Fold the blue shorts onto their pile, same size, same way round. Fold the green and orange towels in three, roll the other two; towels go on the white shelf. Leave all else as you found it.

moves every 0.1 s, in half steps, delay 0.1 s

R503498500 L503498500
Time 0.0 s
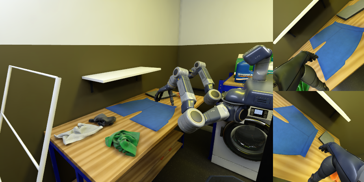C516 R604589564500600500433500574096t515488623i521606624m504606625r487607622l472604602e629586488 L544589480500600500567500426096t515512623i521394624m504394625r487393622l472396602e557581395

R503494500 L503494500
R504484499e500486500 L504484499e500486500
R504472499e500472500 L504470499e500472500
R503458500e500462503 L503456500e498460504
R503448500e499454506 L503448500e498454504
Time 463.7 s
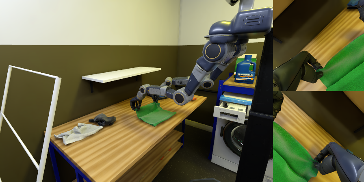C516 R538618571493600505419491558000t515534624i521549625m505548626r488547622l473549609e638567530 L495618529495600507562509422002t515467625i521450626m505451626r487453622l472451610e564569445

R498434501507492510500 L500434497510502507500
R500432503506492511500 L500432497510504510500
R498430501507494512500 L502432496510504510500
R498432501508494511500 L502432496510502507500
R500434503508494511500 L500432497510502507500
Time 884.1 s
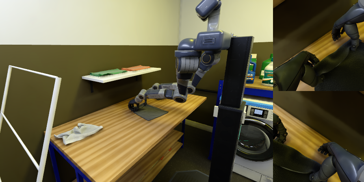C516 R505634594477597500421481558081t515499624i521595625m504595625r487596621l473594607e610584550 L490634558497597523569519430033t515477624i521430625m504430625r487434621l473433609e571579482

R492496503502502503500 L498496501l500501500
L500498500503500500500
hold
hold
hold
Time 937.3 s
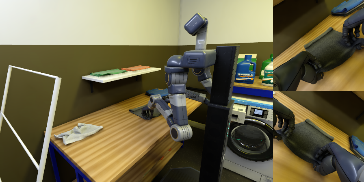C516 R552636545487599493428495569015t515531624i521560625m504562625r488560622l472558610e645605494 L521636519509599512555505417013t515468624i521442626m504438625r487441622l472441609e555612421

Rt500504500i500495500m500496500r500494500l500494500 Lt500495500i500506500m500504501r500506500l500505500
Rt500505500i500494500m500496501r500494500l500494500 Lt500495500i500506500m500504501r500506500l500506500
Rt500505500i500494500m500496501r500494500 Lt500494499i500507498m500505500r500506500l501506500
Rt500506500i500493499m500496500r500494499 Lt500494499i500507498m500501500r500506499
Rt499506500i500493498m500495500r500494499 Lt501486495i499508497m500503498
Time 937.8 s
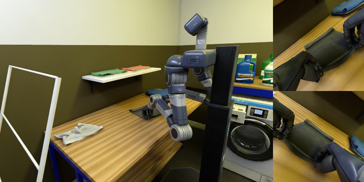C516 R552636545487599493428495569005t516535625i521553626m504557626r488553622l472550610e645605494 L521636520509599512555505417005t515466626i521448626m504443626r487448622l472450610e555612421

Rt499504499i500496499m500499500 Lt502475490i498513494m500506497
Rt500515495i499490497m500496499r500497500 Lt503467485i498518492m500508497
Rt502526490i498484494m500493497 Lt503469486r500502500
Rt503533485i497481491m500491496
hold
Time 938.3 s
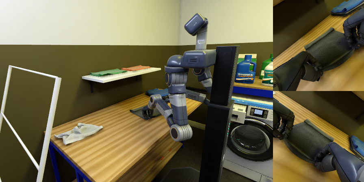C516 R552636545487599493427495569002t516536625i523551626m504555625r487547622l472549610e645605494 L521636519509599512555505417002t516463625i521447626m503445624r487452622l473451609e555612421

Rm501491496
Lm501506497
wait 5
R502500499 L499502498500500500500
R500494500500500500500 L499494498
R497486502501500502500 L497486502
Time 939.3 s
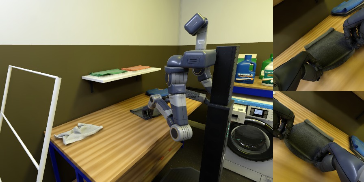C516 R552636545487599493427495569002t516537625i523552626m504555625r487547622l472549610e645605494 L521636519509599512555505416002t516463625i521447626m504445624r487452622l473451609e555612422

R496476505 L495478506503500500500
R496472508502502503500 L493472508504500502500
R493472510 L493470508
R491474512502500503500 L493472510502500503500
R491474512 L491476514504498502500
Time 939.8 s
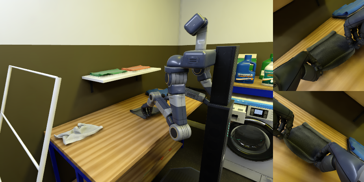C516 R550629547485599495428493569002t516537625i523552626m504555626r487547622l472549610e642608498 L519629521508599514555507417002t516463625i521447626m504446624r487453622l473451609e555614427

R490476513502500503500 L490478513
R490480513 L490478513501500502500
R493484510501500502500 L493484510
R493488508 L495490506501500502500
L497494502
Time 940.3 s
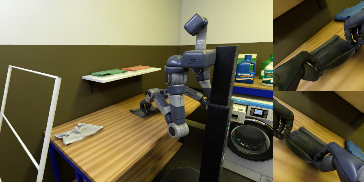C516 R548624551483599497428490569002t516537625i523552626m504556626r487547622l472549610e638611503 L516624525506599516555509417002t516463625i521447626m504445624r487453622l473451609e554615433

hold
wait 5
L502500499
hold
hold
R498492504 L497494502
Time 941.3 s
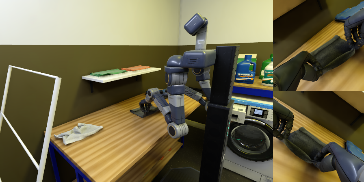C516 R547624551483598497428490569002t516537625i523552626m504556626r487547622l472549610e637611503 L516624525506599516555510417002t516463625i521447626m504445624r487453622l473451609e554615433

R492486509501500502500 L490488507503500500500
R485480514 L485480514
R481478519501502502500 L482476516501500502500
R478476524502502503500 L477474519502500503500
R476476525 L477474522
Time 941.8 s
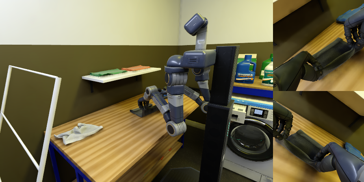C516 R542619556481598498429488569002t516537625i523552626m504556626r487547622l472549610e631614512 L511619529505598518555512417002t516463625i521447626m504445624r487453622l473451609e553616442

R476476525502500503500 L475478523504498502500
R476478525504500502500 L475480523
R475480526505500504500 L476480525505500504500
R476482528505500506500 L476482528506500505500
R477484529505502506500 L475484531506498505500
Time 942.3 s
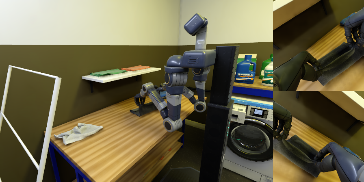C516 R535613563478598501429483569002t516537625i523552626m504556626r487547622l472549610e623616524 L504613537502598522555517418001t516462625i521447626m504445624r487453622l473451609e551615454

R475484531505502506500 L475484531505498504500
R474486532505502506500 L475486531505500504500
R474490532505502506500 L473490530508500504500
R475494531505500504500 L473494530508498504500
R475498531505500504500 L475498531505498504500e498492531
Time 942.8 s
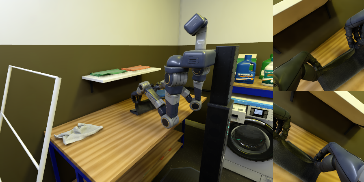C516 R528610573474596506431477569002t516537625i523552626m504556626r487547622l472549610e618615532 L496610546499596527556523420001t516462625i521447626m504445624r487453622l473451609e549614462

R474502532 L475502531502500503500
R473504530502500503500 L474506532502500503500
R473508530502500503500 L471508531
R474510532502500503500 L473510530503498500500
R475512531 L475512531504500502500
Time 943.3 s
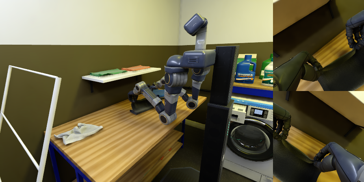C516 R520612582472596508432474568002t516537625i523552626m504556626r487547622l472549610e614614538 L489612556497596529556526421001t516462625i521447626m504445624r487453622l473451609e547611470

R475512531501502502500 L475514531
R474514529 L476514528500500500500
R476516528499500498500e487490532 L476514528499500498500
R476518528498498497500 L476518528496500498500
R477520529498500497500 L476520528496500498500
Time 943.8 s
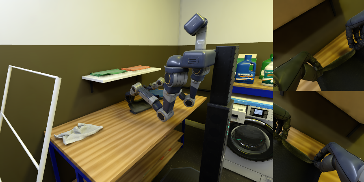C516 R513617591473596507432475569002t516537625i523552626m504556626r487547622l472549610e610612546 L481617564498596528555524420001t516462625i521447626m504445624r487453622l473451609e543608477

R476522525498500497500 L477522529496500498500
R476522525498498497500 L477524527496500498500
R477522527495498496500 L477522527495500496500
R477524527494500495500 L479522525494502495500
R481524524495500494500 L479524523494502495500
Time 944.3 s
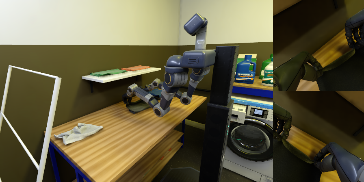C516 R506624599477597502430482569002t516537625i523552626m504556626r487547622l472549610e604608553 L475624572502597523555518419001t516462625i521447626m504445624r487453622l473451609e538603485

R483522520495498494500 L483522520492502496500
R486516515494498495500 L486518515493500498500
R490512510495500496500 L491512512496500498500
R496506505 L496506505
hold
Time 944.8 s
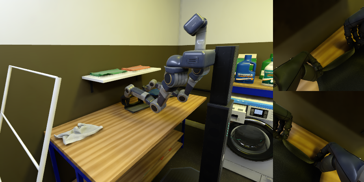C516 R503629603481598498429488569002t516537625i523552626m504556626r487547622l472549610e600605557 L471629577505598518555512417001t516462625i521447626m504445624r487453622l473451609e534599489

hold
L502498496
hold
R504494495 L504494495
R507486490503500500500 L507486492503500500500
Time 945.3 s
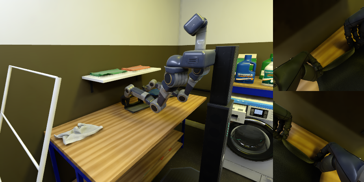C516 R503628602481598498429488569002t516537625i523552626m504556626r487547622l472549610e601605557 L472628576505598518555512418001t516462625i521447626m504445624r487453622l473451609e534599489

R512478486505500504500 L512478486505500504500
R517472480505500506500 L516472478506498505500
R522468476506502508500 L523468473508498504500
R524466472508502507500 L524466472509498506500
R525468469508502507500 L525468469506500505500
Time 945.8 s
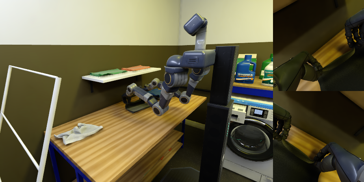C516 R507621597476597504431480569002t516537625i523552626m504556626r487547622l472549610e605609552 L476621571500597525556521420001t516462625i521447626m504445624r487453622l473451609e539604483

R526470468506500505500 L526472468505500504500
R528474467 L526472468504498502500
R528474467 L528474467
R528474467 L529474466
R529476466500498500500 L531478465500500500500
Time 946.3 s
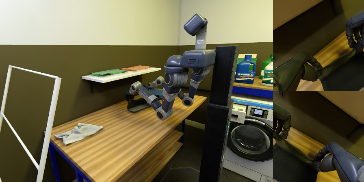C516 R515613589473596507431476569002t516537625i523552626m504556626r487547622l472549610e609612546 L483613562498596528556524421001t516462625i521447626m504445624r487453622l473451609e543608476

R531480465 L531480465
R531484465 L531482462500498500500
R529488466 L531486462
R529492466500498500500 L533492463
R531496465499498498500 L533498463498500497500
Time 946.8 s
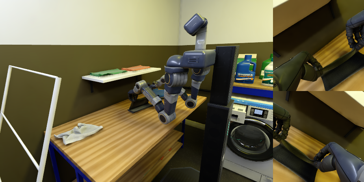C516 R523609579473596506430476568002t516537625i523552626m504556626r487547622l472549610e614614539 L492609552497596528557524421001t516462625i521447626m504445624r487453622l473451609e547612468

R531502465498498497500 L533502463496498498500
R531506465498496497500 L534506465496498498500
R532508466498496497500 L534508465496500498500
R532508466498498497500 L533508463496500498500
R531510465496498495500 L533510463496498498500
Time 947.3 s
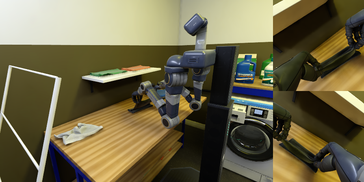C516 R531611570475597504428479567002t516537625i523552626m504556626r487547622l472549610e620616529 L501611542499597525558521421001t516462625i521447626m504445624r487453622l473451609e550615458

R531512465495496496500 L533510463498498497500
R531512467498496497500 L534512465498498497500
R529514469498498497500 L532514466495500496500
R529516469498496497500 L532514466495498496500
R529518471498496497500 L532518469
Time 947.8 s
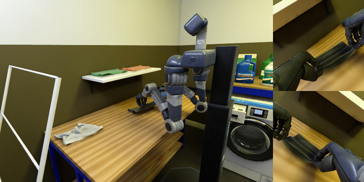C516 R540615561478598500426484565002t516537625i523552626m504556626r487547622l472549610e627615517 L510615533501598521560516422001t516462625i521447626m504445624r487453622l473451609e553616445

R530520473498496497500 L533522471496498498500
R531522475498496497500 L533524471496498498500
R531526475498496497500e526482441 L531524472498498497500
R529526476498496497500e526478441 L534524472498498497500
R531524477498498497500 L534524472496498498500
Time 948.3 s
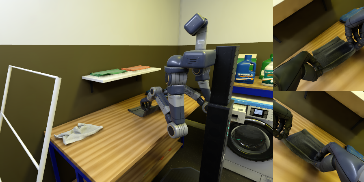C516 R548622554481598497423487562002t516537625i523552626m504556626r487547622l472549610e635611502 L519622525503598519562513423001t516462625i521447626m504445624r487453622l473451609e554614430

R532522476498496497500 L535522474496498498500e490488450
R534520475498494497500 L539520471495496496500
R537518475496494495500 L542518469496494495500
R539516476496494495500 L546516468498494497500
R538516477498494497500 L546516471496496498500
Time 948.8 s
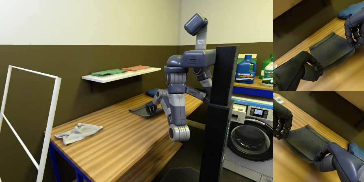C516 R557627547485599493419492559002t517537625i523552626m504555626r487547622l472549610e643603489 L530627517505599516566508425001t516462625i521447626m504445624r487453622l473451609e551610416

R533518481498494497500 L541516475496496498500
R523520488496494495500 L530522483494496495500
R511526494496494491500 L514526495491498492500
R501528502494496489500 L501528502491500492500
R496526505493498490500 L498526504491502492500
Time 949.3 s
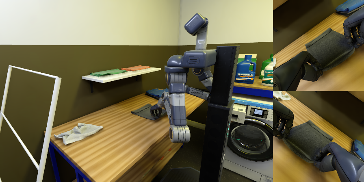C516 R562634544492599489416499555002t517537625i523552626m504555625r487547622l472549610e646601487 L536634513510599510568500427001t515463625i521447626m504445624r487453622l473451609e550609414

R495518504494498492500 L497518502
R498508501 L498508501498500497500
hold
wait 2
Rt502528488i496484493m500494497r500503500l500502500 Lt503474489i499516494m500503499r500498500l499498500
Rt500510495i498499498m500504499r500508500l499508501 Lt501491496i500500499m500493501r499488501l497489501
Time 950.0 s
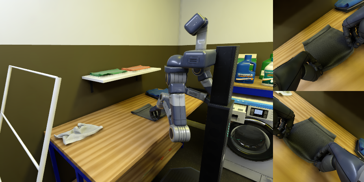C516 R562636545495599486416504554001t517537625i523552626m504555625r488547622l472549610e644603490 L536636513513599507567496426001t516463625i521447626m504446624r487453622l473451609e551610415

Rt498490499i499517501m500514500r498526502l498520501 Lt499510499i500484499m500484501r499479501l497478501
Rt498482500i499518500m500518501r499527501l499523500 Lt499517499i499479499m500484501r499476501l500479500
Rt499479501i498521499m500517501r501520499l501516499 Lt500520500i499478497m500484501r501482499l502486499
Rt500489500i497515498m500512500r502512498l502508499 Lt500511500i499483497m500487501r502485499l502492499
Rt500497500i498505499m499508500r502507498l502504499 Lt500503500i500493499m500490501r502489499
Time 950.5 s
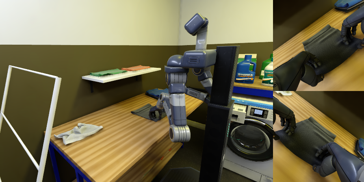C516 R562636545495599487416503554039t515519625i522573625m504574625r488575621l471574610e644603490 L536636513513599507567496426038t515480624i521426624m504428624r487427621l472426610e551610415

Rt500501500i500499500 Li500501501
Rr500500501 Li500504502
Rm500502501r499496501 Li500504501r500500501
R500502500m500501501 Lm500498502r500501501
Rr499496501 Lr499502501
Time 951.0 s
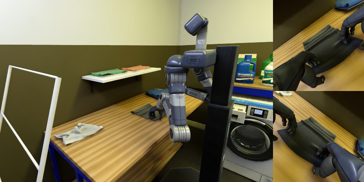C516 R562636545495599487416503554042t515519625i521575625m504577625r488577621l473577609e644603490 L536636513513599507567497426043t515481624i521425625m504422624r489420621l472423609e551610415

Rm500500501r499497501 Lm500499502r499503500
Lr499504500
Rm500500501r500498500 Lm500499501
Rm500499501 Lm500500501r500503500
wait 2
Rm500499501r500500499 L502504499m499500501
R502502499497502502500 L502502499502500499500
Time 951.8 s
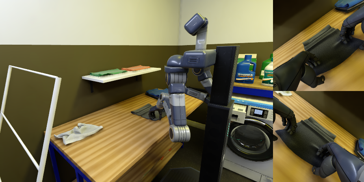C516 R562636545495599487416503554041t515519625i521575625m504576626r487573622l473577609e644603490 L536636513513599508567497426041t515481624i521426625m504424626r488425621l472423609e551610415

R502498499495504506500m500499500r501501500 L500500497506500498500
R504490499494506509500m500499500 L499492496509498498500m500501500
R503478500497506510500r500501500 L499480498512498499500
R498464504501506512500 L497464502511498502500
R492450506503504510500m500500499 L490450507508498504500
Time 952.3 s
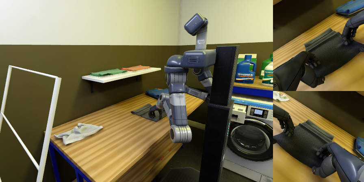C516 R561631545486598485419497558040t515519625i521575625m504575626r488575621l473577609e645601487 L535631514513598516568503427041t515481624i521426625m504425626r488426621l472423609e551608412

R488452511503502508500 L485452516506498505500m500500499
R483468517 L480468520
R474480522501500502500 L475480526
R466484528 L469484533
R462486533 L465486536
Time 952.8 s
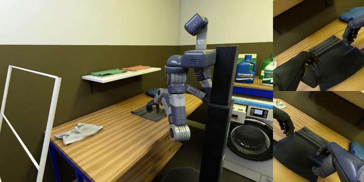C516 R555622550482598487419493559040t515519625i521575625m504575625r487575621l473577609e638608497 L529623520511598519569506428041t515481624i521426625m504425625r488426621l472423609e553613423

R457490537 L461490541
R454492539 L459490543
R451492538 L459492543503500500500
R453492537 L459494543
R456496535 L461496541
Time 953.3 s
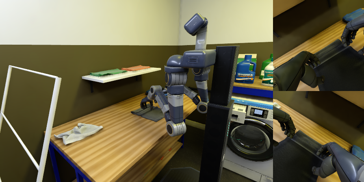C516 R542620561483598487419494559040t515519625i521575625m504575625r487575621l473577609e626615517 L517620532511597519569507428041t515481624i521426625m504425625r488426621l472423609e553616442

R459498533 L463498537500500500500
R461500531500500500500 L465502536
R461504531 L465506536499500498500
R459508533499500498500 L463508535
R459512533 L463510535e496492548
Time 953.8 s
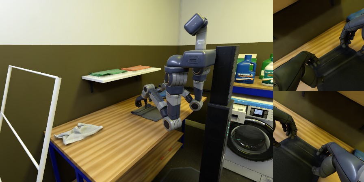C516 R531621571484598486419495558040t515519625i521575625m504575625r487575621l473577609e617615532 L507622543512598518569505427041t515481624i521426625m504425625r488426621l472423609e550615457

R462514533500500500500 L463514535498500501500
R464514529500500500500 L468516534
R465516526 L468516531500500500500
R469516523500500500500 L472514526
R477512519 L479512518500500500500
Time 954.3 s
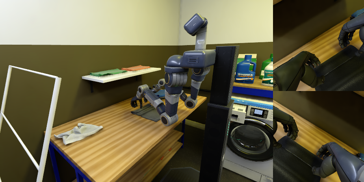C516 R521626579485598485419496558040t515519625i521575625m504575625r487575621l473577609e611613541 L497626552513598517568504427041t515481624i521426625m504425625r488426621l472423609e548612467

R486506511500500500500 L488508511
L495502504500500500500
R502500499
hold
hold
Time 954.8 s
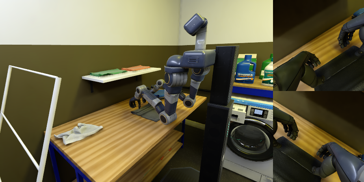C516 R519627581485598485419496558040t515519625i521575625m504575625r487575621l473577609e610613542 L495627554513598517568504427041t515481624i521426625m504425625r488426621l472423609e548612469

hold
R497502500499500498500t500498499i500501500m500502500r500502500l500502500 L498502501499500498500t500502500i500498500m500498500r500498500l500498500
R494504499 L494504502
R490506500498498497500t500499500l500501500 L491508504499500498500
R490510500e494494519 L491512504498500497500
R490514500499498496500e496494515 L492514503498502497500
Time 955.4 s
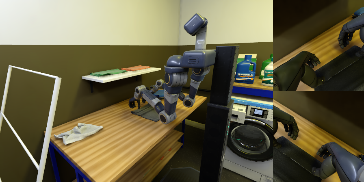C516 R517628581487598483418499558043t515518624i521575625m504576625r487576621l473579609e609612545 L494629555514598516568502427044t515482624i521424625m504424625r488424621l472421609e547611471

R496516501499500496500 L496514501496502498500
R499516498498500497500 L497514500496500498500
R502516499 L500516500498500497500
R500516500499500498500 L502518499
R500516500 L502518499499500498500
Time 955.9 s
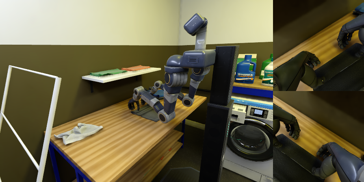C516 R516633581490598482418502557043t515518624i521575625m504576625r487577621l473579609e608612545 L493633556517598512568497426044t515483624i521424625m504424625r488424621l472421609e546610472

R500512497499498498500 L502514499
R500508497 L500508500499502498500
R502504499 L500504497
R502502499
Rt500499500 Lt499500501
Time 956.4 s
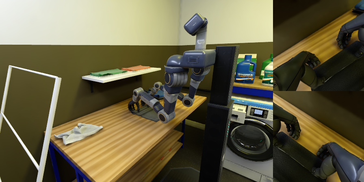C516 R516636581491598481418504557043t515518624i521575625m504576625r487577621l473579609e608612545 L493636556518598511567496426044t515483624i521424625m504424625r488424621l472421609e546610472

hold
Rt500504500i500497500m500496500r500496500l500496500 Lt499496500i500504500m500503500r500504500l501503500
Rt500505500i500496500l500495500 Lt500494500i500505500m500504501l501504500
Ri500496500m500496500r500496500l500495500 Lm500504500r500505500l500504500
Rt500504500i500496500m500496500r500496500l500495500 L502504499i500504500m500505500r500505500l500504500
Rt499504500i500496500m500496500r500496500l500495500 Lt499495500i500504500m500505500r500504500l500504500
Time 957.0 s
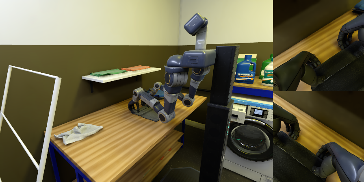C516 R516636581491598481418504557034t516522624i521571625m504571625r487571621l473572609e608612545 L493636556518598511567496426035t516479625i521429625m504428625r488430621l472426609e546610472

Rt499504500i500496500m500496500r500496500l500495500 Lt499494499i500504500m500505500r500504500l500505500
Rt500505500i500496500m500495500r500496500l500495500 Li500504500m500505500r500504500l500505500
Rt500505500i500496500r500496500l500495500 Lt500494500i500505500m500505500r500504500l500505500
Rt500506500i500496500m500495500r500496500l500495500 Li500505500m500505500r500504500l500506500
Rt499507499i500496500m500495500r500496500l500495500 Lt499495500i500505500m500505500r500504500l500506500
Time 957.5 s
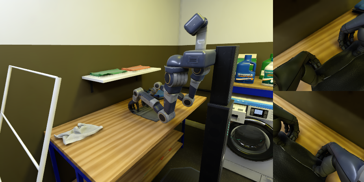C516 R516636581491598481418504557024t516526625i521565625m504565625r487565621l472564609e608612545 L493636556519598511567496426025t516475625i521436625m504436625r488436621l472434609e546610472

Rt499507499i500496500m500495500r500496500l500495500 Lt499493499i500505500m500505500r500504500l500506500
Ri500495500m500495500r500496500l500495500 Lt499492499i500505500m500506500r500505500l500506500
Rt500505500i500495500m500495500r500496500l500495500 Lt500497500i500506500m500506500r500505500l500506500
Rt500505500i500495500m500495500r500496500l500495500 Lt500498499i500507499m500506499r500505500l500506500
Rt500506500i500494500m500495500r500496500l500495500 Li500507499m500507499r500505500l501506500
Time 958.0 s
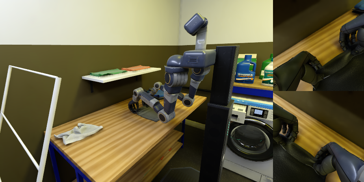C516 R516636581491598481418504557012t515531625i521559626m504558626r487558621l472556609e608612545 L493636556519598511567496426015t515473625i521443626m504443626r488444621l472444610e546610472

Rt500507500i500493500m500494500r500496500l500495500 Li500507499m500506499r500505500l501506500
Rt500503499i500492499m500494499r500496500l501495500 Li500506500m500506500r500505500l500505500
Ri500491498m500493499r500495500 Li500506499m500506499r500505500
Ri500492498m500493499r500495500 Li500506498m500507499r500505500
Rt500510498i499496499m500498499r500494500l500499500 Lt500486497i500507497m501504497
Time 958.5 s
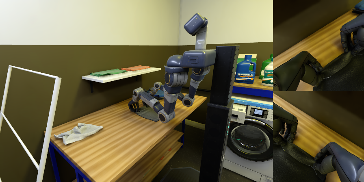C516 R516636581491598481418503557006t515531625i522551626m504551627r487552622l473549609e608612545 L493636556518598511567496426010t516475625i521450625m503449626r488451622l472451610e546610472

Rt501522494i498492497m501496497 Lt501475493i499511495m501506496
Rt503532488i498486494m501492495 Lt502467488i498514493m501507495
Rt504533486i499484493m501490495
Ri499483492 Li497515494m501507497
Rt504532486
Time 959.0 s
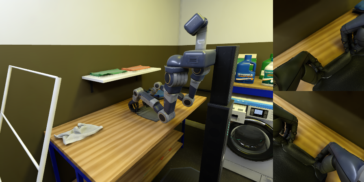C516 R516636581491598481418503557002t514535625i518551625m504553627r487548622l472549609e608612545 L493635556518598512567496426001t516467624i523451625m504451624r488453622l472451610e546610472

Lt502472489i496515493m501508497
Lt502471488i496516492m500509496
Lt502470488
L502506496
hold
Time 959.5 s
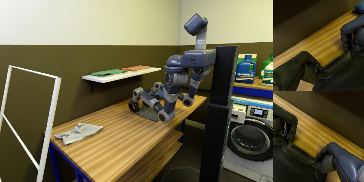C516 R516636581491598481418503557002t515535625i520551626m504553627r487548622l472549609e608612545 L493635556518598512567496426000t516467624i522451625m502453625r488453622l472451610e546610472

hold
R502498499502502503500 L502504496502498503500
R503494498506502508500 L502500493506496508500m503508496
R505490496510504513500m501489494 L504494492511496512500
R508488497513506518500 L506490491516496515500
R509486496514506519500 L506488491517494517500m499509496
